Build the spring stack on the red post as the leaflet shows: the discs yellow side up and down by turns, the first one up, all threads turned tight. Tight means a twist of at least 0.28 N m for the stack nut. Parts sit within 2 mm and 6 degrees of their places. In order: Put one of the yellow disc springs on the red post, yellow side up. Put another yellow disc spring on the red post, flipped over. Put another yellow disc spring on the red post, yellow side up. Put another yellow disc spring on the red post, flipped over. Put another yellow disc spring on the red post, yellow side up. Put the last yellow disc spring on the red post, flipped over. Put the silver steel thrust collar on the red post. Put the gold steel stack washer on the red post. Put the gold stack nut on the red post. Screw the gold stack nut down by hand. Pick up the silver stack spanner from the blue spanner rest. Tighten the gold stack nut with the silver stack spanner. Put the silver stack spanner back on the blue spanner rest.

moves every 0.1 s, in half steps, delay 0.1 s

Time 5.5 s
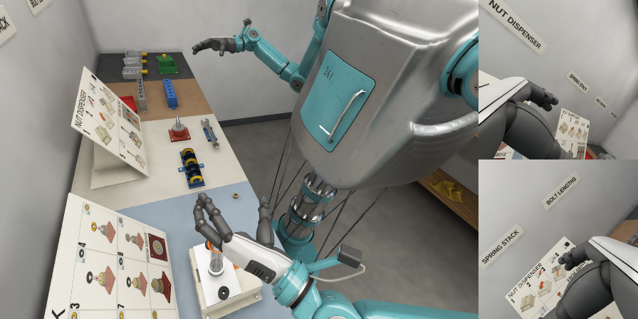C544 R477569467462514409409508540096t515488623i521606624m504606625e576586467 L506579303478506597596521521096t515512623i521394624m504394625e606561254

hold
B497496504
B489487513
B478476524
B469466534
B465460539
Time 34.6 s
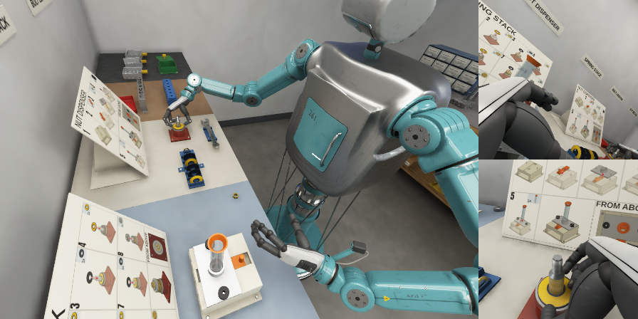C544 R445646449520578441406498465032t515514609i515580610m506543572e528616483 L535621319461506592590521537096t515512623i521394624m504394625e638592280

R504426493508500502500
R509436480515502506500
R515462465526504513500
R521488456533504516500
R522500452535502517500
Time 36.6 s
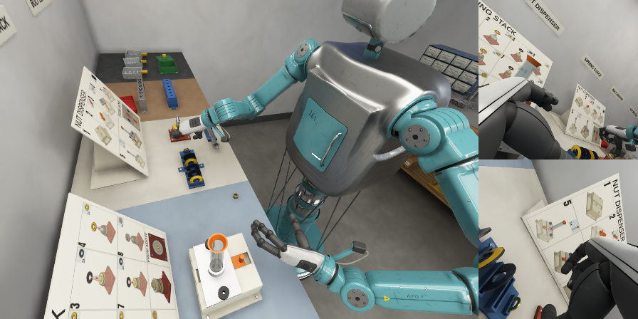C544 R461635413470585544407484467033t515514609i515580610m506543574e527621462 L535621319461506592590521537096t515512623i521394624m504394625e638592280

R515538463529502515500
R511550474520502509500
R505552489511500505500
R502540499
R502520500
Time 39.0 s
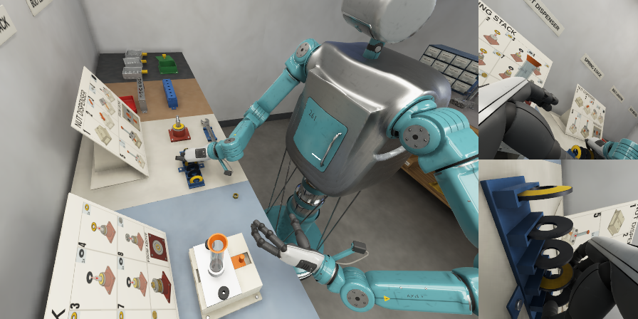C544 R464652405462569561408481465027t516518607i516576608m506543574e532624452 L535621319461506592590521537096t515512623i521394624m504394625e638592280

R500488500m500500497
R500482500m500500497
R500480500m500500497
R498472501495500497500m500500497
R497456505487498493500
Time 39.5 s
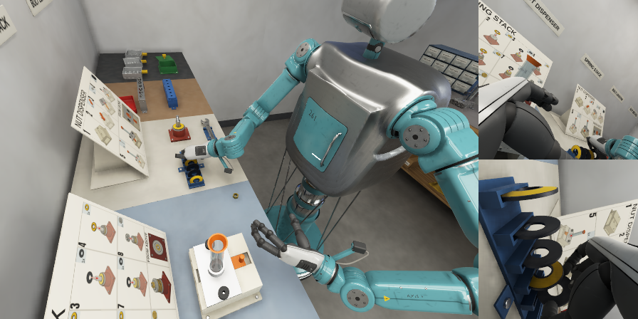C544 R464649405462569561408481465027t516518607i517576608m506544569e531624452 L535621319461506592590521537096t515512623i521394624m504394625e638592280

R495448513478498490500m500500497
R490452522470498486500e487492536
R486464530465498483500
R484472533465496483500
R485480535465496483500m500501499
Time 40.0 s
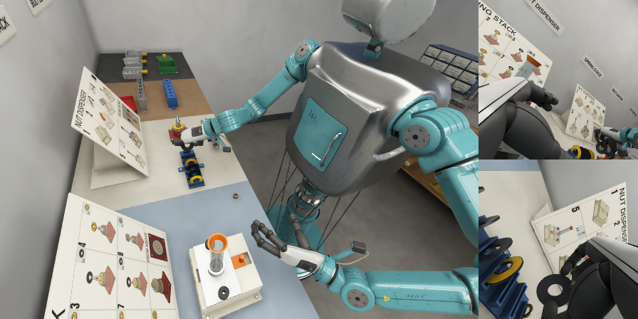C544 R462638409470586542407483467027t516518607i517576608m506544565e529622459 L535621319461506592590521537096t515512623i521394624m504394625e638592280

R485484537465496483500
R482486539465496483500
R482486539465496483500
R482484539465496483500
R483486537465496483500
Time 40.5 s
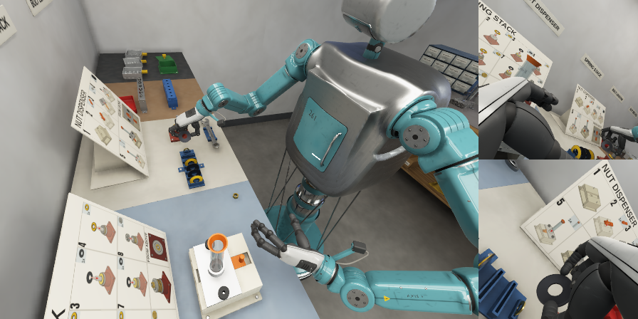C544 R458634418483598512406488468028t516518607i517576608m506545565e530622470 L535621319461506592590521537096t515512623i521394624m504394625e638592280

R482486539465498483500
R485488537463498483500
R483486537463496483500
R483488537465496483500
R482488539465496483500
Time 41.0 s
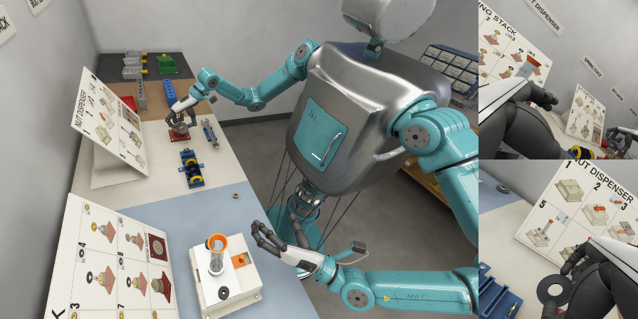C544 R454631426499598480405492469028t516518607i517576608m506545565e531620478 L535621319461506592590521537096t515512623i521394624m504394625e638592280

R482490541465496483500
R481492545465496483500
R480496547465496483500
R479500552465496483500
R475504558465496483500
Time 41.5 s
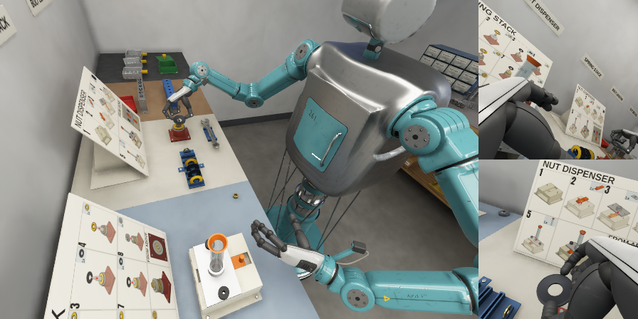C544 R450629436515586451406497467028t516518607i517576608m506545565e530617483 L535621319461506592590521537096t515512623i521394624m504394625e638592280

R474508562469496484500
R477512560474498487500
R483516543483500492500
R493522521493500496500
R499526506
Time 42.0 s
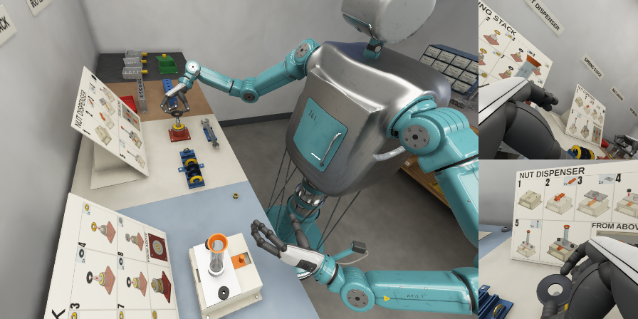C544 R445631449525570433406500465028t516518607i517576608m506545565e525612485 L535621319461506592590521537096t515512623i521394624m504394625e638592280

R500524500
R500520500
R500516500
R500512500
hold
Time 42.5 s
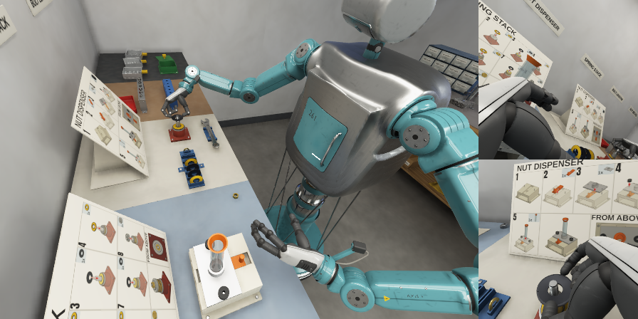C544 R445636449525570433406500465028t516518607i517576608m506545565e525613485 L535621319461506592590521537096t515512623i521394624m504394625e638592280

R500504498
hold
hold
hold
R500504500
R500508500
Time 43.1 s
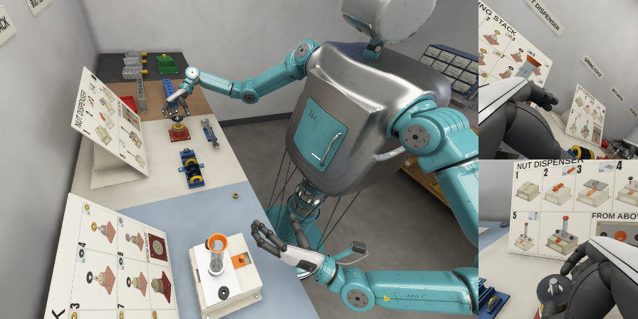C544 R445637449525570433406500465028t516518607i517576608m506545565e525613484 L535621319461506592590521537096t515512623i521394624m504394625e638592280

R500508500
R500506500
R500506500
hold
R500502500
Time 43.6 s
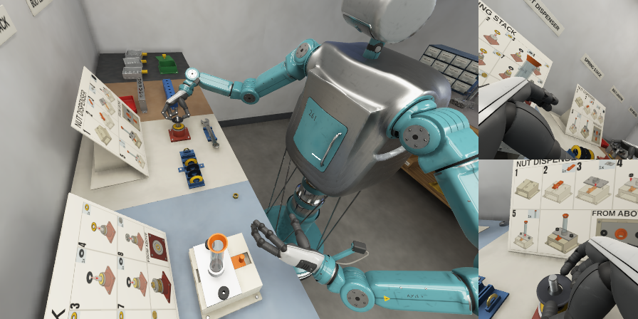C544 R445639449525570433406500465028t516518607i517576608m506545565e525613484 L535621319461506592590521537096t515512623i521394624m504394625e638592280

R500502500
hold
hold
hold
R500506500
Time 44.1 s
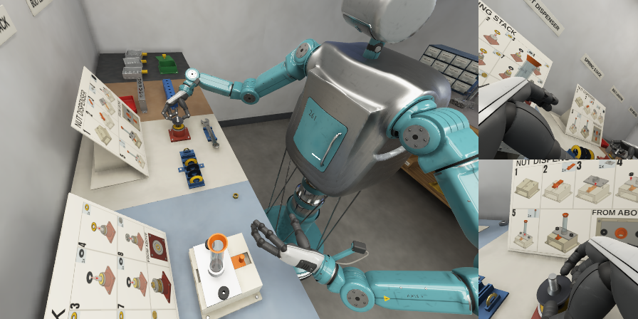C544 R445639449525570433406500465027t516518607i517575607m506545565e525613484 L535621319461506592590521537096t515512623i521394624m504394625e638592280

R500512498
R500518498
R500522498
R500526498
R500524498
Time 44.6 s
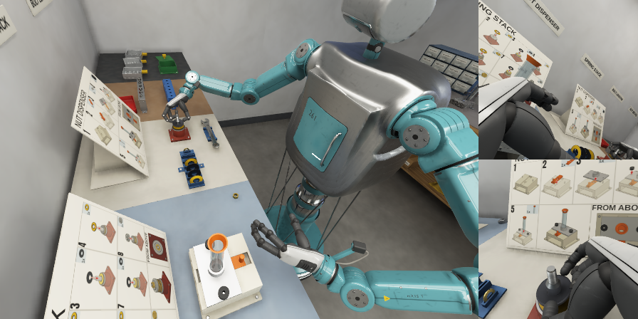C544 R445643449525570433406500465027t516518607i517575607m506545565e525613483 L535621319461506592590521537096t515512623i521394624m504394625e638592280

R500516498
hold
hold
hold
Rt501502500i500498500
Rt500501500i500499500
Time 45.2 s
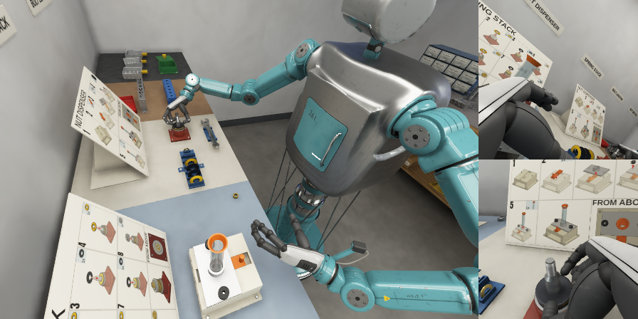C544 R445645449525570433406500465027t516518607i517575607m506545565e525614483 L535621319461506592590521537096t515512623i521394624m504394625e638592280

Rt500499500i500501500
Rt499498500i500502500
Rt500497501i500503500
Rt499497502i499504502m500499503
Rt500498502m500500506
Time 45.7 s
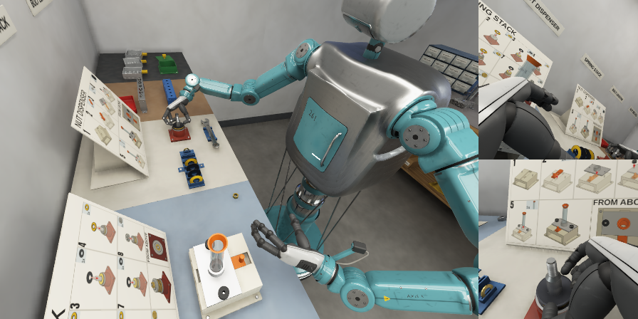C544 R445646449525570433406500465031t515516607i516578608m506545565e525614483 L535621319461506592590521537096t515512623i521394624m504394625e638592280

Rm500500506
R500486500m500500506
R500460500
R501440496503500503500m500499503
R505430489509500504500
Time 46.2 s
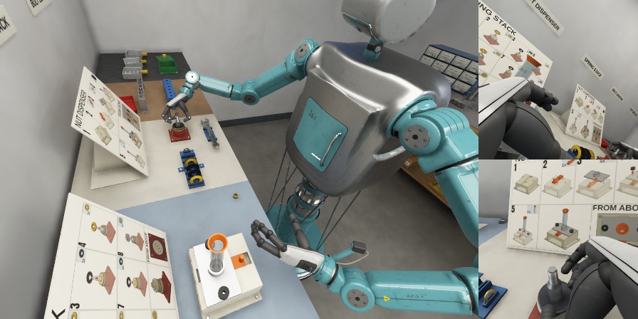C544 R445642449525570433406500465033t515514609i516580609m506544573e525614483 L535621319461506592590521537096t515512623i521394624m504394625e638592280

R512444476518502509500m500500501
R517468463528504513500
R520490453533504516500
R521498450533504516500
R521502450535504517500
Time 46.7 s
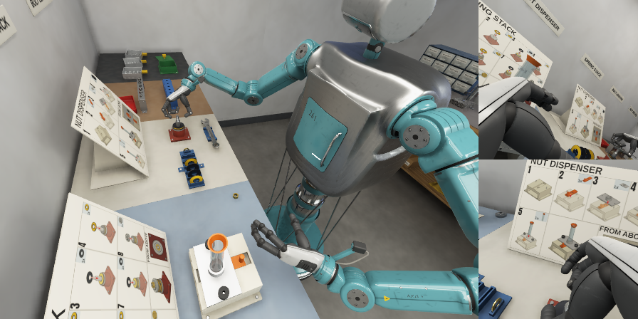C544 R448631441515585450406497467033t515514609i516580609m506544574e529616485 L535621319461506592590521537096t515512623i521394624m504394625e638592280

R523502450535502517500
R523502450535502517500
R520504451535504517500
R520504451535504517500
R520502451535504517500
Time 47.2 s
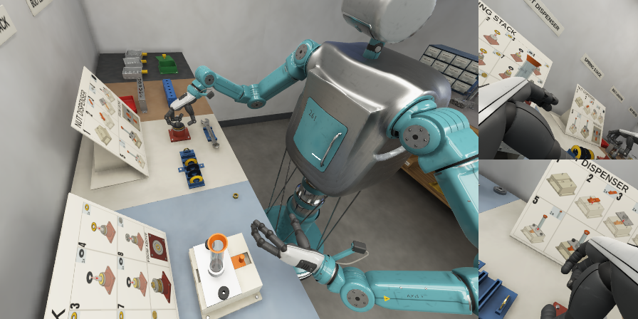C544 R453633430499598479405493469033t515514609i515580609m506544574e531619483 L535621319461506592590521537096t515512623i521394624m504394625e638592280

R521502450535504517500
R521504450537504517500
R521506450537502517500
R520504451535502517500
R520504451535504517500
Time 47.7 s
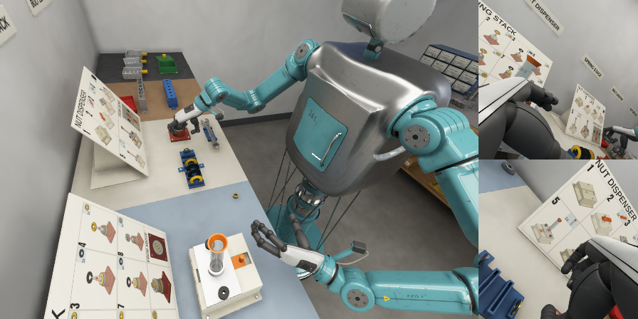C544 R458634418484598511406488468033t515514609i515580609m506544574e529620474 L535621319461506592590521537096t515512623i521394624m504394625e638592280

R520506451535504517500
R520508451537504517500
R520508451537504517500
R520508451535504517500
R520510451535504517500
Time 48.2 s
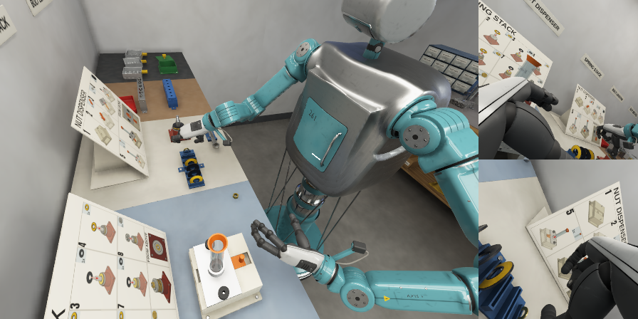C544 R463635407470586542407484467033t515514609i515580609m506544574e527621460 L535621319461506592590521537096t515512623i521394624m504394625e638592280

R519520455533504516500
R517538463528502513500
R511550474518500509500
R505552487509500504500
R500540498
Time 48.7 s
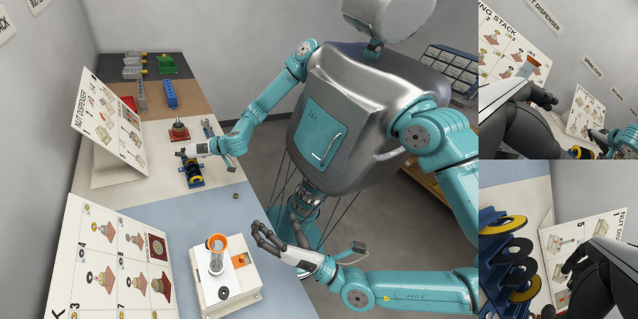C544 R466642398462570561408481465033t515514609i515580609m506544574e528621447 L535621319461506592590521537096t515512623i521394624m504394625e638592280

hold
hold
R502500500
hold
R500502500
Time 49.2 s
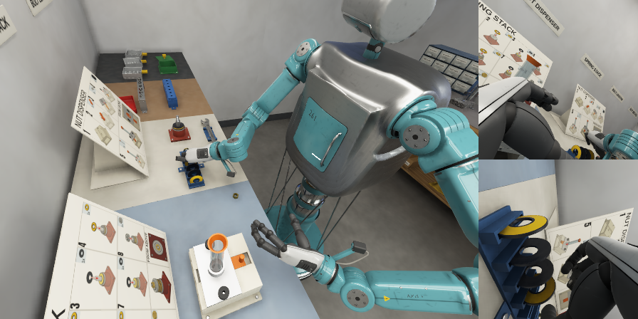C544 R467646398462569561408480465033t515514609i515580609m506544574e529622446 L535621319461506592590521537096t515512623i521394624m504394625e638592280

R500516500
R500528500
R500530500
R500522500
R500512500
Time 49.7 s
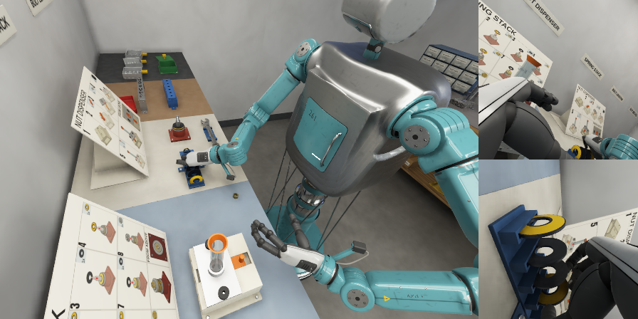C544 R467651398462569561408481465033t515514609i515580609m506544574e531623446 L535621319461506592590521537096t515512623i521394624m504394625e638592280

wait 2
Rt501503497i501497498
Rt501505497i501495498
Ri501495499
Rt500505500i500495500
Rt500501500i500499500
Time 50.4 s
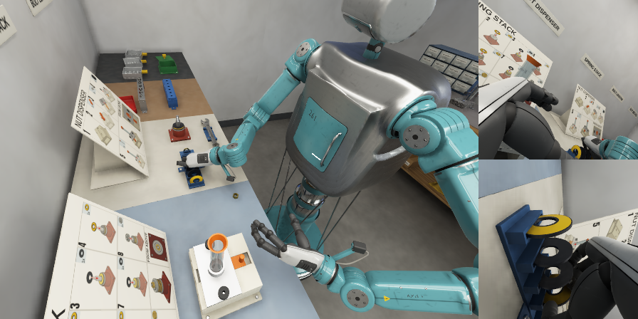C544 R467652398462569561408481465027t516518606i516576608m506544574e531623446 L535621319461506592590521537096t515512623i521394624m504394625e638592280

Rt500503499i500497498m500500498
Ri501496498m500500497
R500494500t500504499m500500497
R500486500i501495499m500500497
R498480500m500500497
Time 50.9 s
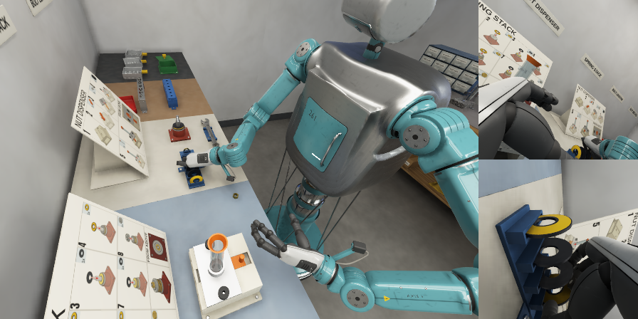C544 R467652398462569561408481465027t516518607i516577608m506544572e531623446 L535621319461506592590521537096t515512623i521394624m504394625e638592280

R498476500498500500500m500500497
R499462504491500496500
R498450510482498491500m500500497
R491450520474498487500
R486458532469496484500e488494547
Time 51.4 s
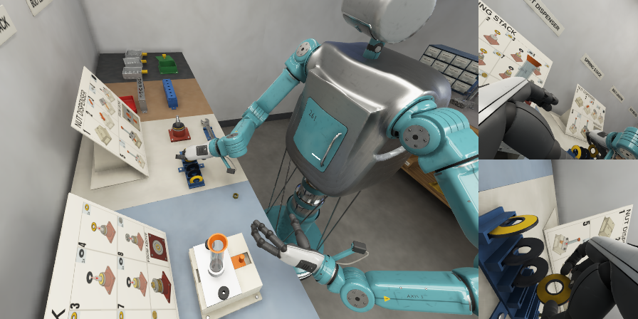C544 R466644399464574556408481466027t516518607i516576608m506544568e529622448 L535621318461506592590521537096t515512623i521394624m504394625e638592280

R482470539465496483500m500501498
R481478543465496483500
R481484545465496483500
R481484545465496483500
R481486545465498483500
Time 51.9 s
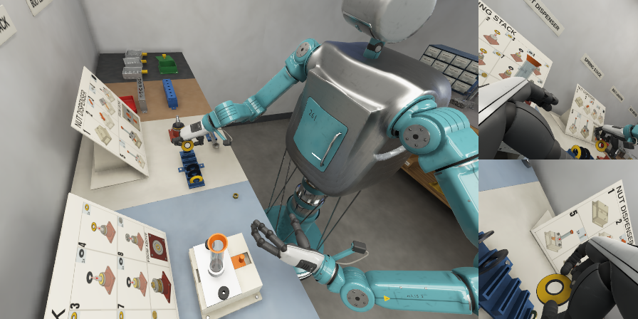C544 R462637407475592530407485468027t516518607i516576608m506545565e528622461 L535621319461506592590521537096t515512623i521394624m504394625e638592280

R481486545465498483500
R481486545465496483500
R481488545465496483500
R479488544463496483500
R478488546463496483500
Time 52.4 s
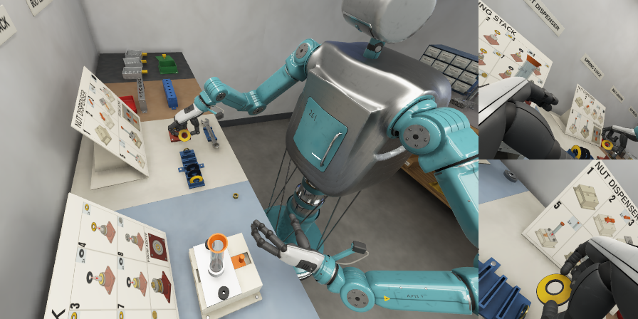C544 R458633418489599499406490469027t516518607i516576608m506545565e530621473 L535621319461506592590521537096t515512623i521394624m504394625e638592280

R480488547465496483500
R481490545465496483500
R481490545465496483500
R480492547465496483500
R477494552465496483500
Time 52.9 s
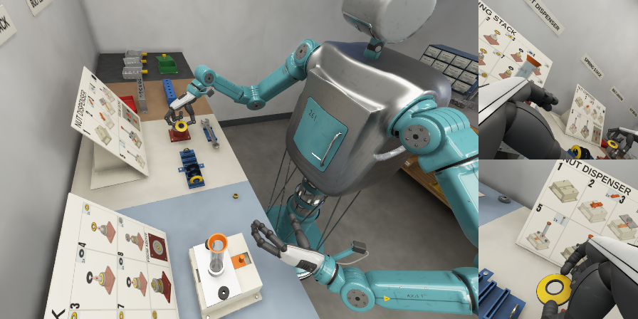C544 R453630428505594468406494468027t516518607i516576608m506545565e531619481 L535621319461506592590521537096t515512623i521394624m504394625e638592280

R476496556465496483500
R475502560465496483500
R474508564467498484500
R474512562473498485500
R478514554478498488500
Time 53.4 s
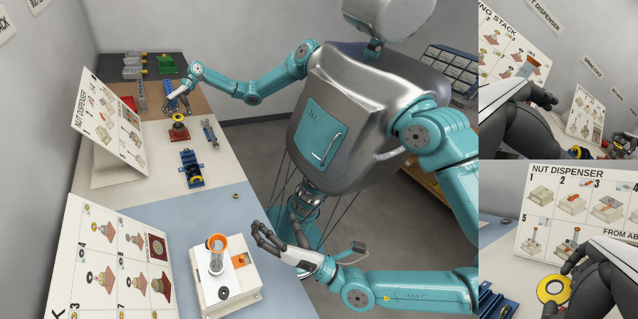C544 R447629442520578441406498466027t516518607i516576608m506545565e528615485 L535621319461506592590521537096t515512623i521394624m504394625e638592280

R487518534
R497526512
R500526500500500500500
R500524500
R500516500
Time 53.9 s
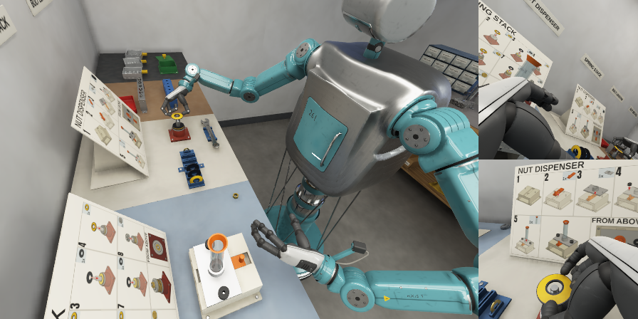C544 R445634449525570433406500465027t516518607i516576608m506545565e525612485 L535621319461506592590521537096t515512623i521394624m504394625e638592280

R500512500
R500508500
R500506500
hold
hold
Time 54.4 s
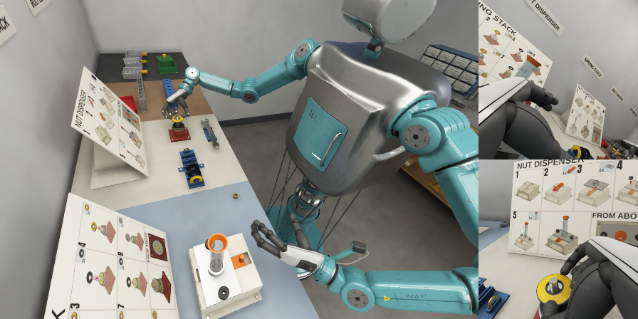C544 R445637449525570433406500465027t516518607i516576608m506545565e525612485 L535621319461506592590521537096t515512623i521394624m504394625e638592280

hold
R500506500496500499500
R501510502492500498500
R501510502
R500506500
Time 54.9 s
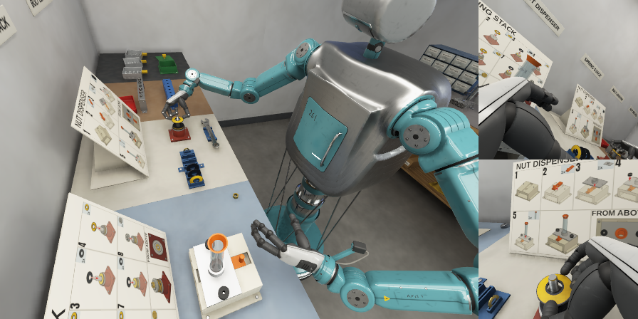C544 R445639449525568431406499465027t516518607i516576608m506545565e525613484 L535621319461506592590521537096t515512623i521394624m504394625e638592280

R500506500
R500504500
R500504500
hold
hold
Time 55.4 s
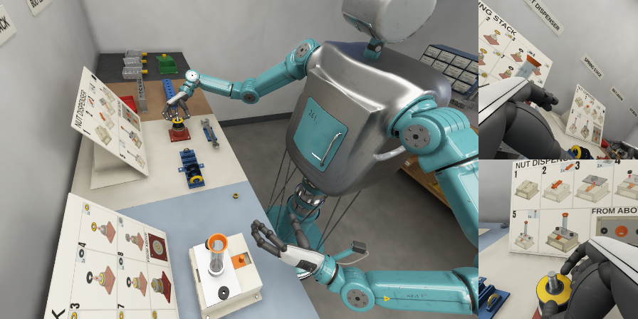C544 R445640449526568431406499465027t516518607i516576608m506545565e525613484 L535621319461506592590521537096t515512623i521394624m504394625e638592280

hold
R500496498509500504500
R501492496517500506500
R500494498515500506500
hold
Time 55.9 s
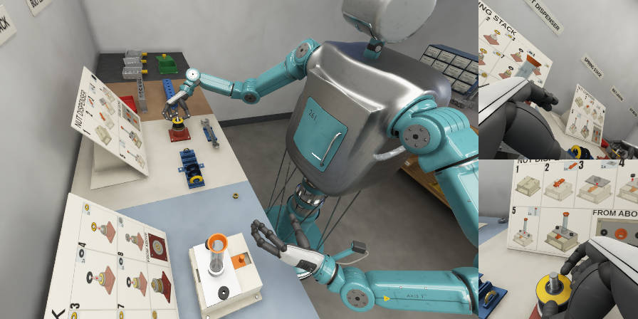C544 R445639449524573436406499465027t516518607i516576608m506545565e526613485 L535621319461506592590521537096t515512623i521394624m504394625e638592280

R500502500
R500504500
hold
R500502500
R500502500
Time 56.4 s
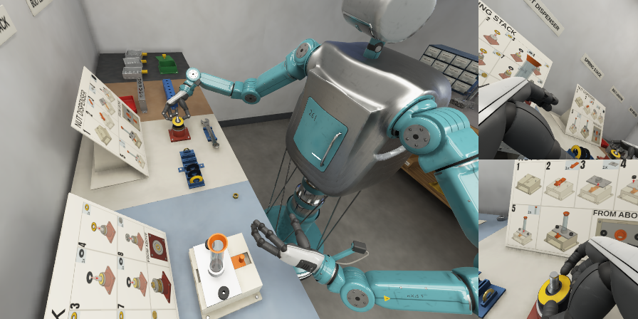C544 R445640449523574437406499465027t516518607i517576608m506545565e526613485 L535621319461506592590521537096t515512623i521394624m504394625e638592280

hold
hold
R500510500
R500518500
R500526498
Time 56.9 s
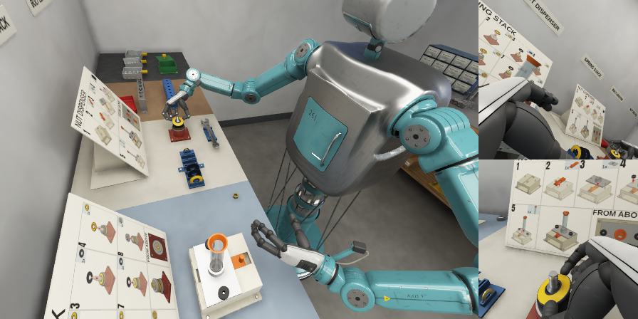C544 R445640449523574437406499465027t516518607i517576607m506545565e526613485 L535621319461506592590521537096t515512623i521394624m504394625e638592280

R503532497
R503526497
Rt500503500i500498500
R500500500
Rt501503500
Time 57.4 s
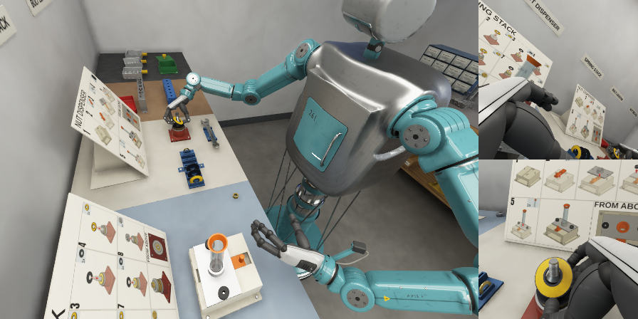C544 R445645449523574437406499465021t516522606i517571607m506545565e527614484 L535621319461506592590521537096t515512623i521394624m504394625e638592280

Rt501503499i500498500
Rt501500500i500501501m500499509
hold
R500500500m500499508
Rt500496500i499505500m500500503
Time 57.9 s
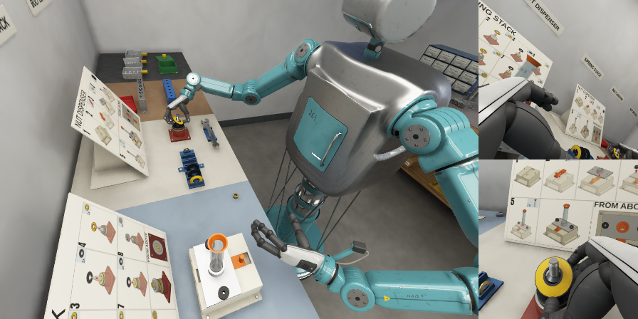C544 R445645449523574437406499465020t517522606i517571608m506543572e527614484 L535621319461506592590521537096t515512623i521394624m504394625e638592280

Rt497490504i498510504
Rt497483511i499510509
Rt498489509i499507508
Rt500496505i500505506
Rt501501501
